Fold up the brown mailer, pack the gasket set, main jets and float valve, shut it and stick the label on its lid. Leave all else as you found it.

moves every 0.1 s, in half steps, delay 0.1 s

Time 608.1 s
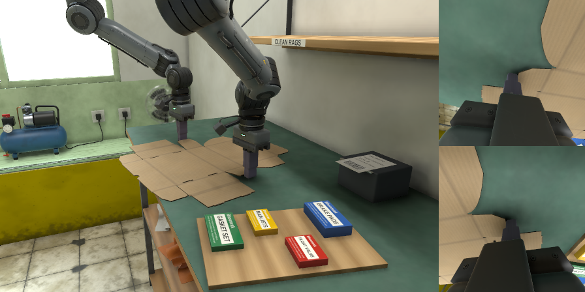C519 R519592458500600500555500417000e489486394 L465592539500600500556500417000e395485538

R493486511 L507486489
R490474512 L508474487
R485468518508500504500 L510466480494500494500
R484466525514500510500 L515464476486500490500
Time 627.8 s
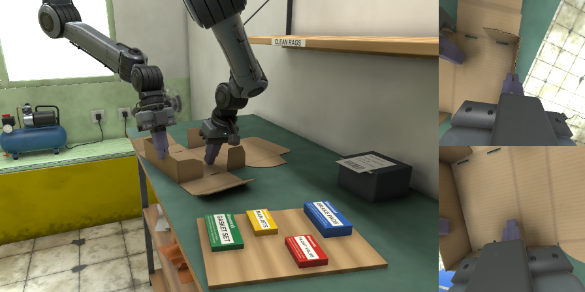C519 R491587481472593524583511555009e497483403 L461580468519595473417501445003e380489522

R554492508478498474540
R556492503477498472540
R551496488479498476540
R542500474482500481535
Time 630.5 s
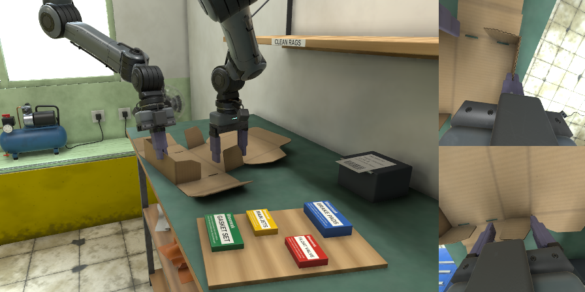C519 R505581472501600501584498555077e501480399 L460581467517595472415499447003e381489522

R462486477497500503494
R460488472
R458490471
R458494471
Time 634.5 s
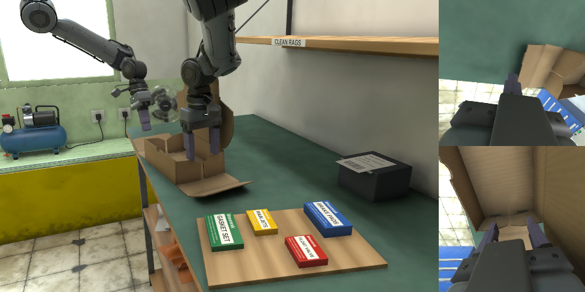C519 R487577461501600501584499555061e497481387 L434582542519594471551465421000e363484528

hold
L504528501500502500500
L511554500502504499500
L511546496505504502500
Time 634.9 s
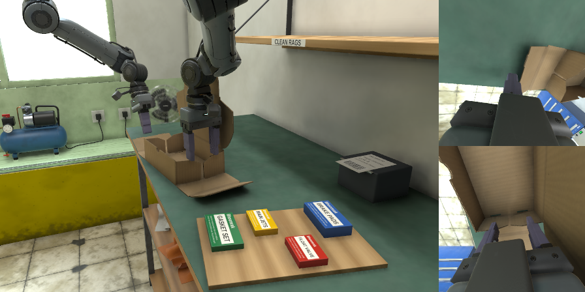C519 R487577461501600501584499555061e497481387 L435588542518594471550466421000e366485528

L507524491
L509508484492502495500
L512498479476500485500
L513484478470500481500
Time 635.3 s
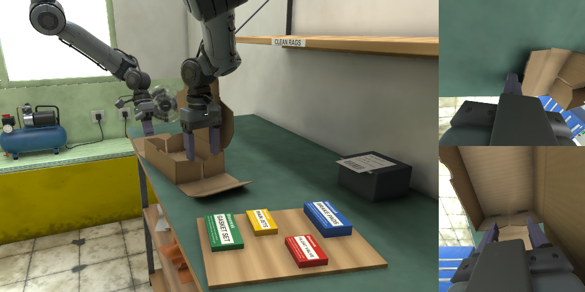C519 R487577461501600501584499555061e497481387 L437591539522591465548459422000e370486529

L516474475468500482512
L516470469468500482500
L521468465468500482534
L519470464470500481500
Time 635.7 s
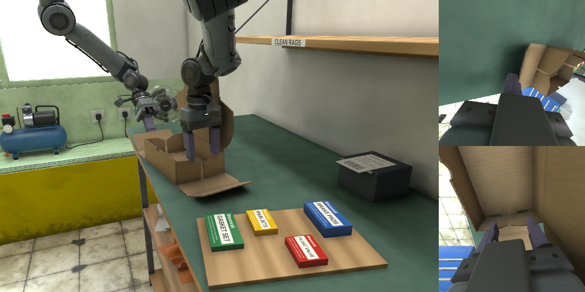C519 R487577461501600501584499555062e497481387 L441585533534576445540435435000e376486533

L518470468472500482540
L518472468476500487540e521496518
L520476467482500492540e512496517
L521482465487500494534e505498507
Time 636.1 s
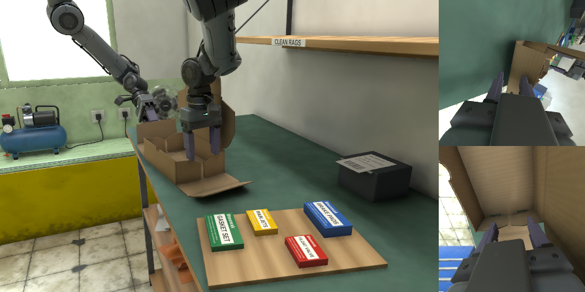C519 R487577461501600500584499555063e497481387 L446579526541561433532421448051e380485536

L523486462492500495507e501502497
L524490460e499506485
L525494457497500499468e498508477
L524494455
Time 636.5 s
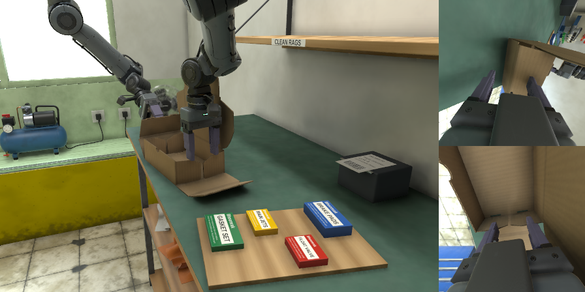C519 R487577461501600501584499555061e497481387 L451576517543557430530418451068e380486533

L523492458500500500462
L521492463
L518494468497500499488
L512502474
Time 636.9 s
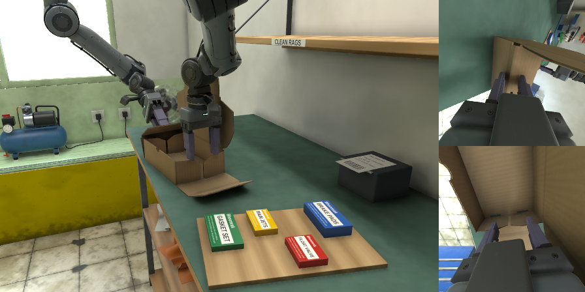C519 R487577461501600501584499555061e497481387 L456574509544556430529417452028e379488528

L508512482497500499497
L502522493
L498530501
L498532501508500505500
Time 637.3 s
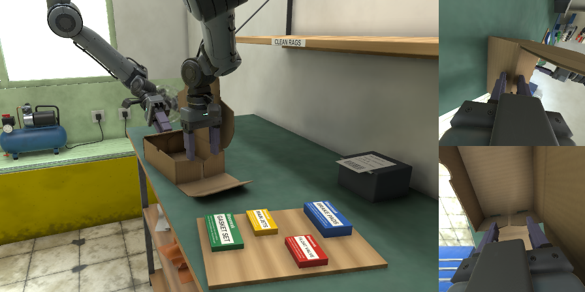C519 R487577461501600501584499555061e497481387 L457577507544554428528416454027e383488529

L497532499513500508510
L497528499511500507500
L497530499
L499536496508500505500
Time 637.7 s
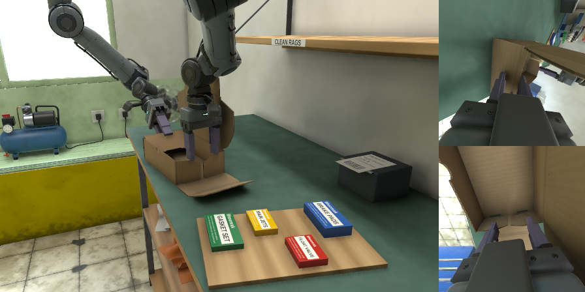C519 R487577461501600501584499555061e497481387 L458579507543558430530418451029e383488528

L498544494511500507500
L499528492
hold
hold
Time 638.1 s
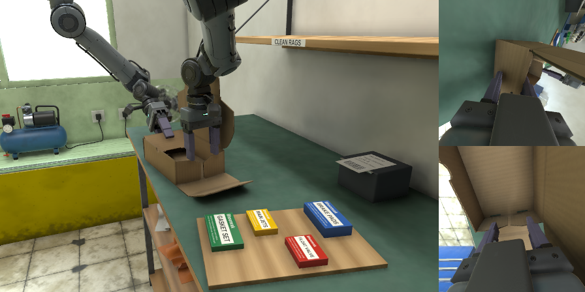C519 R487577461501600501584499555061e497481387 L458582506542560432531420449042e384488528

L495524498506498504494
hold
hold
L495526498517498511490
L497526497528498520500
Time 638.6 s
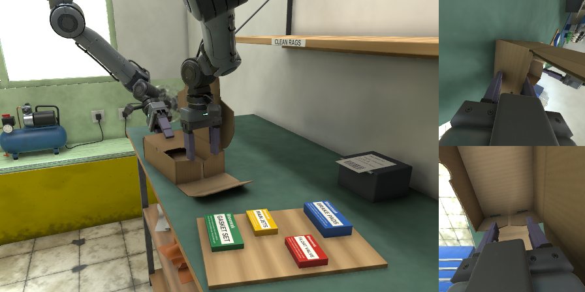C519 R487577461501600501584499555061e497481387 L458581507541561433531421447039e382489526

L498528494533498520500
L497526497533498520500
L497524497533498522500
L497522497533500520500
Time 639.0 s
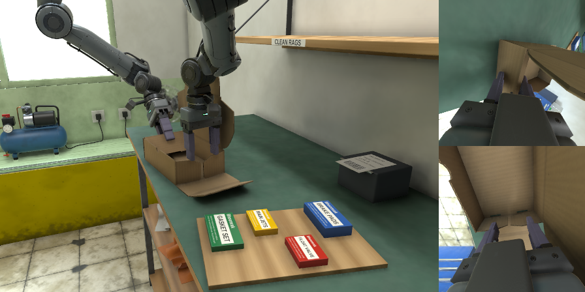C519 R487577461501600501584499555061e497481387 L458582506532580448541439432034e375489521

L497522492533500520500
L498516494528500518500
hold
L499504498505500502500
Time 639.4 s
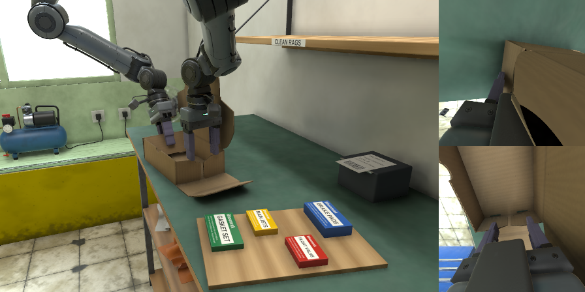C519 R487577461501600501584499555061e497481387 L458585506521592466548460422032e374489518

hold
L497502499
hold
R500500500500500500500 L499500498
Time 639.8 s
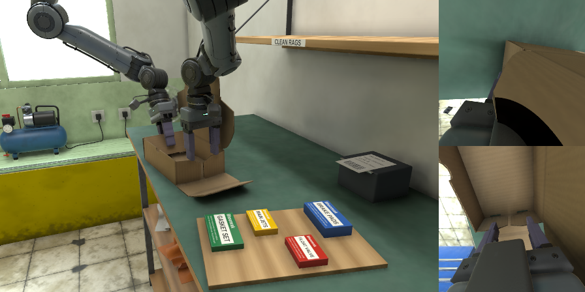C519 R487577461501600501584499555061e497481387 L458585506520592467548461421032e374489518

hold
L500500500
R499506498
hold
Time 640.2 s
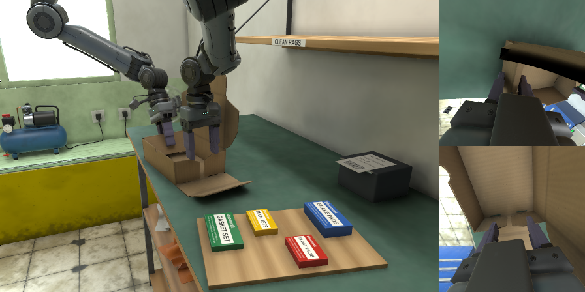C519 R487576461501600501584498555062e497481387 L458585506520592467548461421032e374489518

hold
R499508496 L500502500
R501512496499500503500 L500502500503500501500
R500518494 L499504498
R501522491497500503500 L499504498503500501503
R501524491 L499506498508500505500
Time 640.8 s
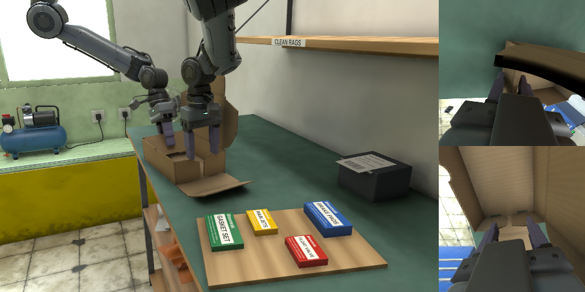C519 R487576461501600501584499555060e496481387 L458585506520593468549463421032e374489518

L501508497519500512500
L501510497527500516500
L499510498529500517471
L496510506529500517500
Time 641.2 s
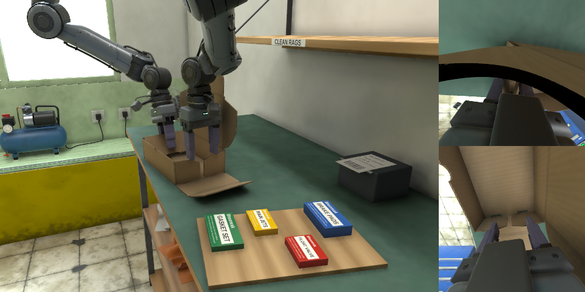C519 R487576461501600501583499555060e496481387 L458587505511598483551480417035e376489518

L489508517528500518500
L487504517521500512500
L493502509
hold
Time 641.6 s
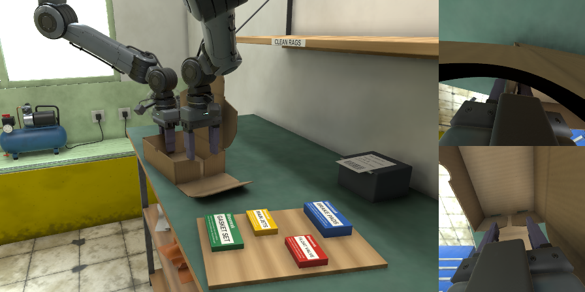C519 R487576461501600501583499555060e496481387 L457588507501600500553500415016e379489521

L499500503500500500493
L499498503500500500494
L499498503498500501494
L498502505503500503500
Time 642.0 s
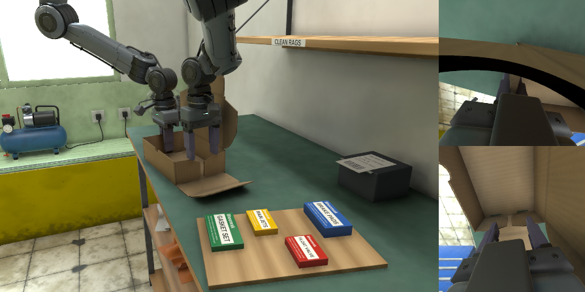C519 R487576461501600501583499555060e496481387 L457588508500600501553500415013e379489521

L496506508512500509500
L493506511519500512500
L491504512525500516500
L492504513528500518493
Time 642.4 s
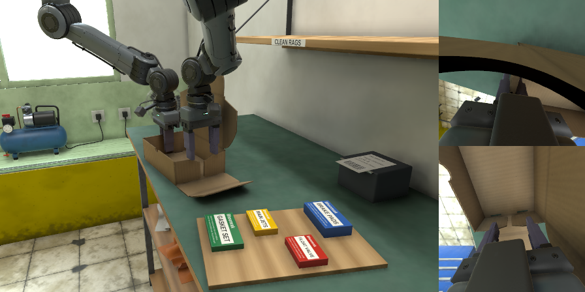C519 R487576461501600501583499555060e496481387 L456588508496600508552509415015e383489523

L490504514530500519492
L490506514525500516491
L490506514517500513490
L491506512514500510490
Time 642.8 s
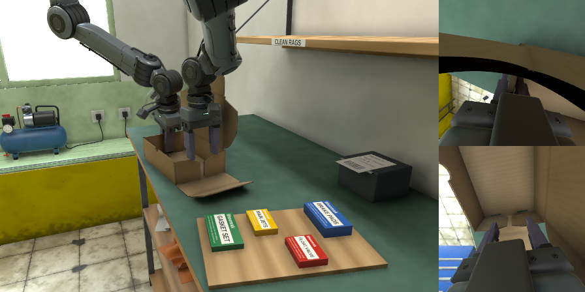C519 R487576461501600501583499555060e496481387 L456588509490598518551520417020e387490524

L491506512514500510490
hold
hold
L490508512517500511500
L488508513520500514500
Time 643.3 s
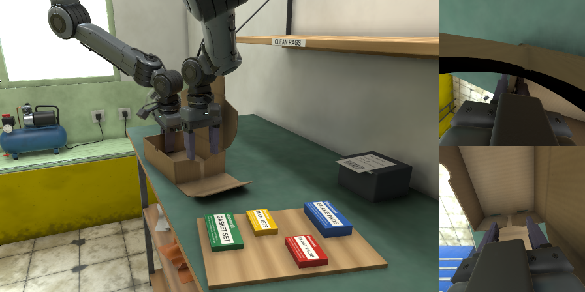C519 R487576461501600501583499555060e496481387 L456588509490598518551521417021e387490524

L488508513522500515500
L486508515525498516500
L488506513522498515490
L488506513517500513490
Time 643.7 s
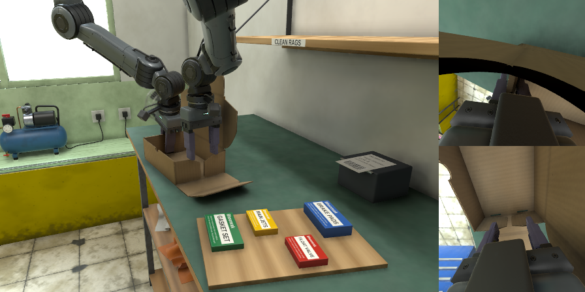C519 R487576461501600501583499555060e496481387 L456588510487596523551527418024e390490524

L488508513515500512490
L488508513515500512490
hold
hold
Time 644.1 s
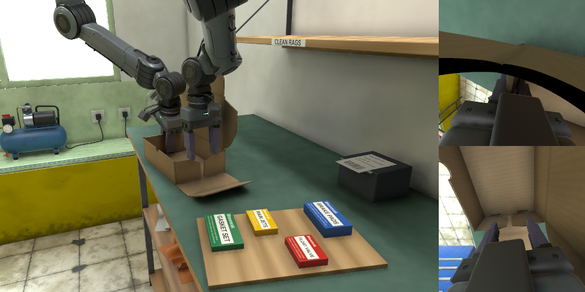C519 R487576461501600501583499555060e497481387 L456588510486596525550529418025e391490524

L491508503499500503500
L493506498485500493510
L496502495479500488507
L507496489476500487500
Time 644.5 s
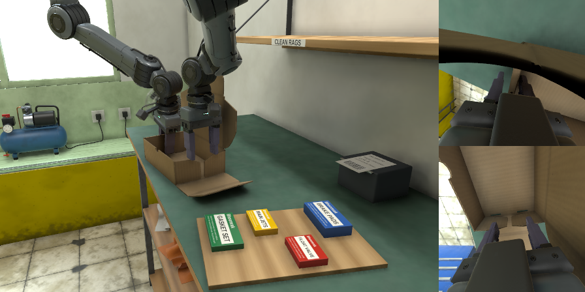C519 R487576461501600500583499555060e497481387 L456589509492599513551516416035e384490523

L506496494479500488500
L502498495483500489500
L501498497489500493503
L499498498494500496500
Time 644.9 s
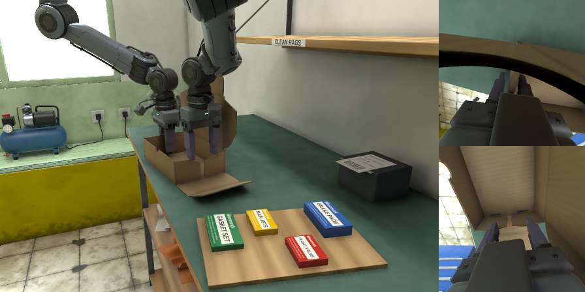C519 R487576461501600500583499555060e497481387 L457588508500600500552500414031e379490519

L507494489487500492500
L510490481476500487500e485500482
L506488487471500483500
L500488500471500483500
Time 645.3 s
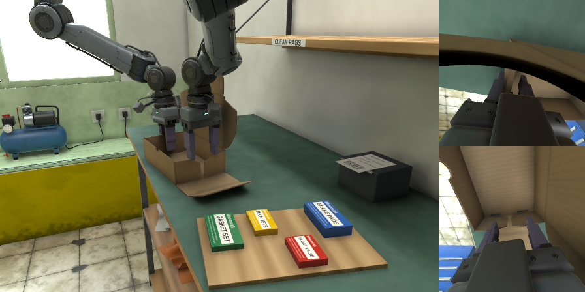C519 R487576461501600500583499555060e497481387 L458586505509598485551483416034e376489516

L498488501471500483500
L499488503471500483500
L499490503470500481500
L498492501470500481496
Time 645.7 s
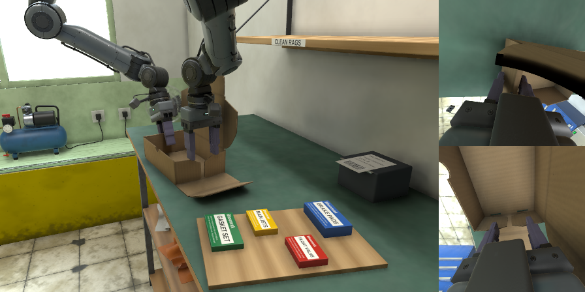C519 R487576461501600500583499555060e497481387 L458583506523590464547457423034e374489515

L498494501471500483500
L498494501471500483491
L497492503471500483500
L498486505466500482500
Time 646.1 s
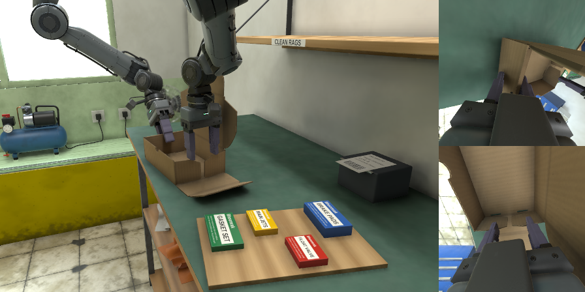C519 R487576461501600500583499555060e497481387 L458583506533578447540437433034e376489518

L496482506465500479500
L497490503467500480507
L496506501479500488500
L498522501
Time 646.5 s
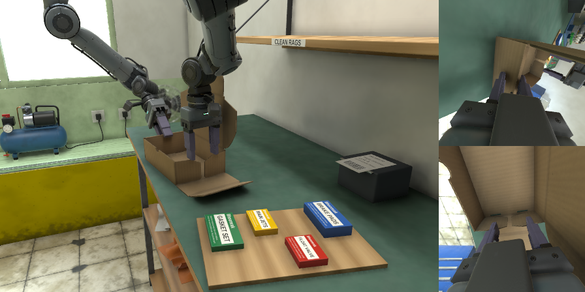C519 R487576461501600500583499555060e497481387 L457580507541561433532421447029e381489524

L501534497501500502500
L502542493506500504500
L500532494506500504500
hold
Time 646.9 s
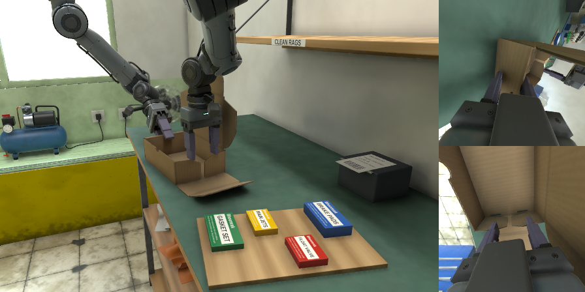C519 R487577461501600500583499555060e496481387 L458583506542560432531420448041e386489526

hold
L495522498505500502494
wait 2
L497522497517500511490
L497522497530500519500
L498522494533498520500
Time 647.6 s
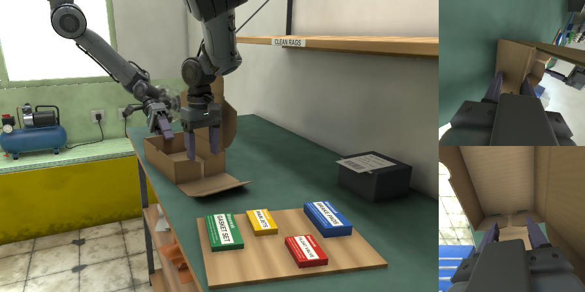C519 R487577461501600500583499555060e497481387 L458583506539567436534425443037e381489522

L498522494533498520500
L498522494533498520500
L499520492533500520500
L500522489533500520500
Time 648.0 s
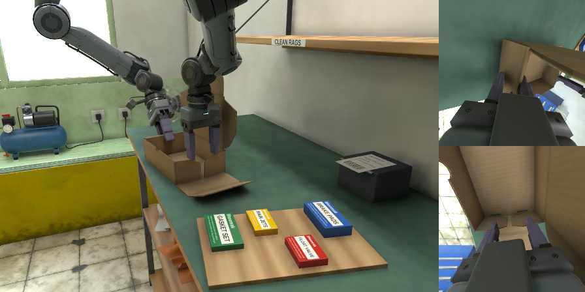C519 R487577461501600500583499555059e497481387 L458583507529584453543445428033e375489517

L502522487533498520500
L505524483533498520503
L504528482533498520500
L501512497532498518500
